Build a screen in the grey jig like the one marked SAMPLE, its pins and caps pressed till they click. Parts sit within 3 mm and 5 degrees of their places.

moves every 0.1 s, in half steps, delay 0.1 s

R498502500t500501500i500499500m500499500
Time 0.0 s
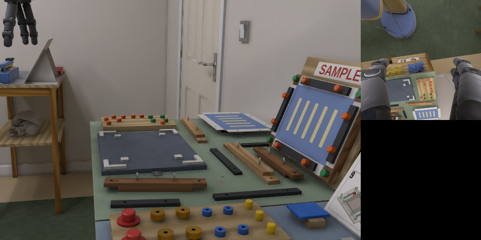C513 R372510558500600500496500600152t500408677i515590678m485590678e418405460

R514506495500496500500t500509500i500491500m500491500e493482485
R537514485500488500500t500512500i500488500m500488500e489468467
R564518472500480500500t500511499i500489499m500489499e504476453
R581524466500476500500t500508499i500490499m500490499e524496450
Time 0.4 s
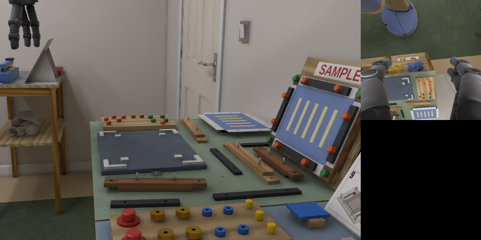C513 R378512556500600500490500600139t500419677i515580679m485580679e416401457

R591528464500474500500t500506500i500489500m500489500e531504447
R593530463500472500500t500506500i500488500m500488500e529506449
R593528463500472500500t500506500i500488500m500488500e526506449
R593528463500474498500t500507500i500488500m500488500e522506454
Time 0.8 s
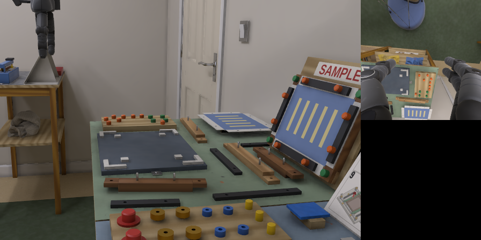C513 R398518548499600500470500595116t500427677i515566678m485566678e422401446

R593528463500474498500t500508500i500488500m500488500e532518455
R593528463500472498500t500509500i500488500m500488500e534522457
R595530465500472498500t500509500i500488500m500488500e524516460
R593528465500472498500t500509500i500488500m500488500e515508465
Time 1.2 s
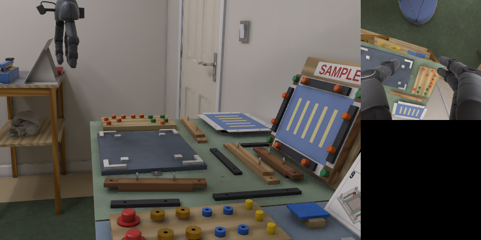C513 R418524541499600500451499587092t500437677i515551678m485551678e429405437

R591528466500472498500t500509500i500488500m500488500e513506467
R591528466500472498500t500510500i500488500m500488500e513506471
R593530463500472498500t500510500i500488500m500488500e514508473
R595530463500472498500t500512500i500495500m500495500e512508477
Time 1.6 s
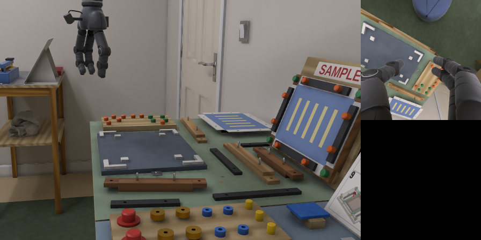C513 R439530533499600500434500575066t500448677i515537678m485537678e432407430

R593528465500474498500t500512500i500495500m500495500e510508479
R593526465500474498500t500512500i500496500m500496500e510510483
R593528465500472498500i500499500m500499500e511512487
R595530465500472498500t500507499i500493499m500493499e509512491
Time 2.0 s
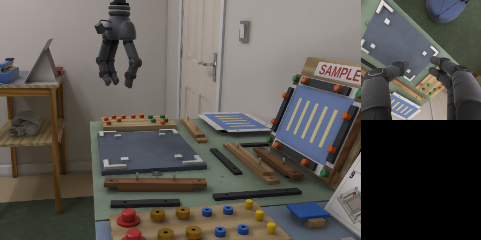C513 R460536525499600500420499560045t500463677i515531678m485531678e435410425

R593530465500472498500t500504500i500499500m500499500e510512495
R593528463500472498500t500506499i500496499m500496499e510514497
R591528466502472498500t500513497i500492498m500492498e510516501
R593530465502472498500t500501500i500502500m500502500
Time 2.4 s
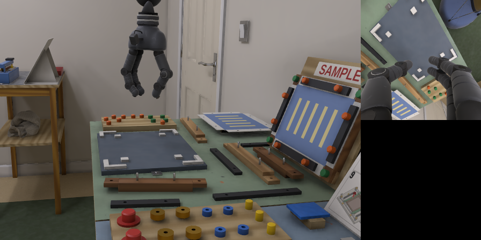C513 R481542517499600500409499542035t500470676i515527677m485527677e437413424

R593528465500472498500i500504501m500504501
R593528467500474498500
R593528467500472498500
R593528465500472498500e528548503
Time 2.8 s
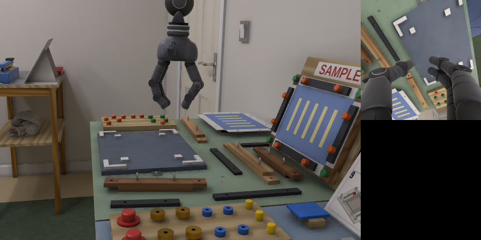C513 R502548509499600500402499522037t500470676i515529678m485529678e440418425

R593526465500472496500e539570492
R593530465500474498500e538574497
R595530465500472498500e535576505
R593528467500472498500e533582511
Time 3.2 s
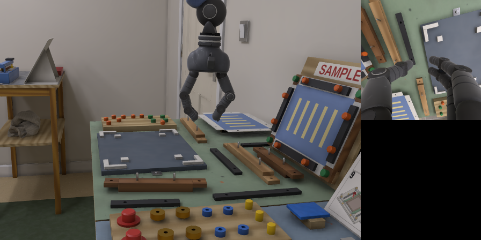C513 R522554502499600500400499501037t500469676i515529678m485529678e447430426

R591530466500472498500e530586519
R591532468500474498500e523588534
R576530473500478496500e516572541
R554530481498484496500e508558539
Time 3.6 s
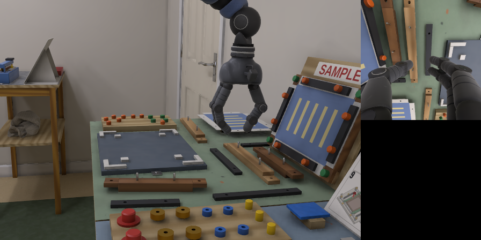C513 R543560494499600501402499480037t500469676i515529678m485529678e453447430

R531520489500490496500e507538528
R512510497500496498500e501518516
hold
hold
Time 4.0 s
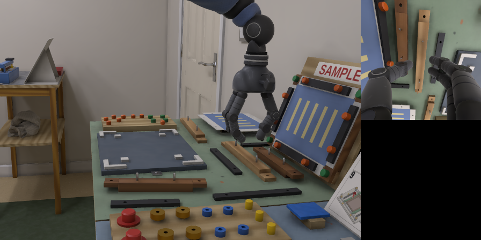C513 R549563492500600500403500474037t500469676i515529678m485529678e454455434

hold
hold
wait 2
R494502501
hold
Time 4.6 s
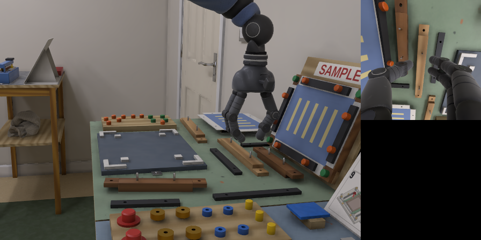C513 R549563492500600500403500474037t500469676i515529678m485529678e454455434

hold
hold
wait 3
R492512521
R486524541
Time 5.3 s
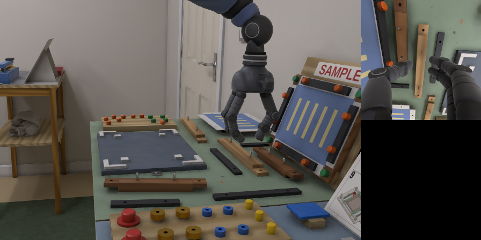C513 R548564492500600500403500474037t500469676i515529678m485529678e454454434

R483532554
R485532552500502500500
R486538539e501546532
R492540521e504546520
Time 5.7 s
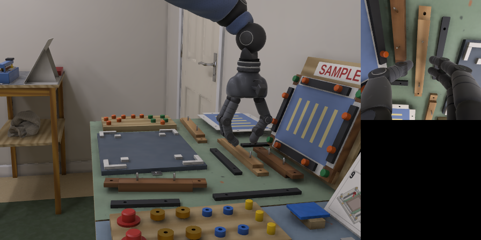C513 R546569502500600500403500475037t500469676i515529678m485529678e453460441

R495538507e505540510
R498528502500500498500
R498516500
hold
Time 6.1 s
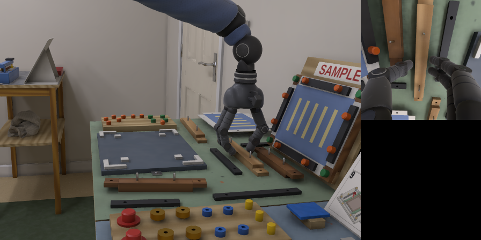C513 R545577504500600500403500475037t500469676i515529678m485529678e454467443

hold
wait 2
Rt500504500i500496500m500496500
Ri500495500m500495500
Rt500504500
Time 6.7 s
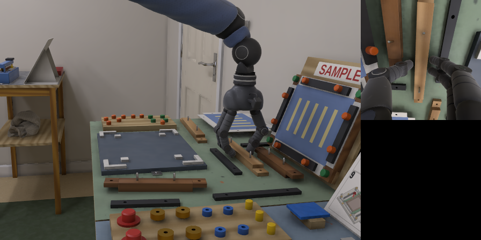C513 R545578504500600500403500475036t500470676i515529678m485529678e455467443

Rt500504500i500495500m500495500
Rt500504500i500495500m500495500
Rt500500501i500499500m500499500
Rt500506498i500496498m500496498
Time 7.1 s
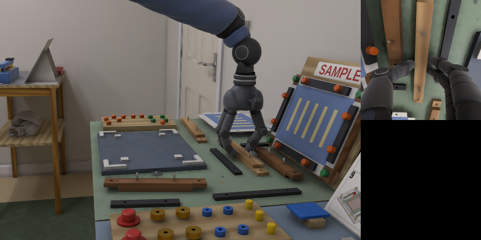C513 R545578504500600500403500475027t500474677i515524678m485524678e455467443

Rt500513495i500491497m500491497
Rt500518493i500487496m500487496
Ri500488496m500488496
Ri500487496m500487496
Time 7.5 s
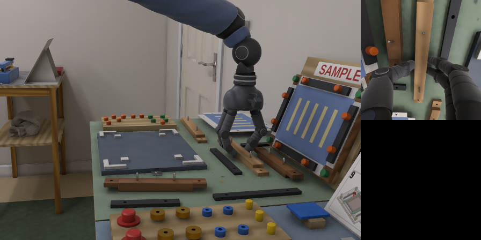C513 R545578504500600500403500475025t500476676i515523678m485523678e455467443

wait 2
R492478501
R480458504
R453456510
R425472517
